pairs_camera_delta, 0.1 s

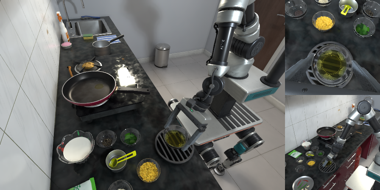R 145 180 682, -41 80 44, -47 -60 65, 114. Camera 664, 2 -74 -67

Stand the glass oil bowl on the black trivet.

position x=+0 y=+11 z=+7 rotation rx=-0.1 ry=+0.0 rz=+0.0 grip=-6
